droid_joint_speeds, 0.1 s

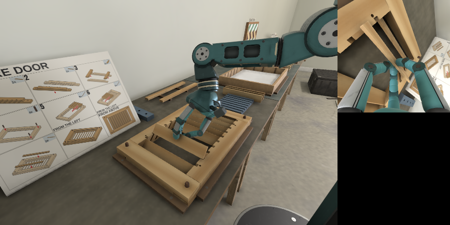R joints 17 17 67 23 -99 -18, 511 -9 57, 53 38 -76, 85 -24 47, 2, tips 0 -7 151, 12 7 153, -6 3 151. Torso joints 835. Base. Camera 475 393 357, 15 -86 -48, -99 -16 -2

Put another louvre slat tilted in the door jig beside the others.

[0.03, 0.04, -0.09, 0.00, 0.04, -0.07, 0.99, 0.000, 0.000, 0.000, 0.000, 0.000, 0.000, 0.000, 0.000, 0.000, 0.000, 0.000, 0.000, 0.00]
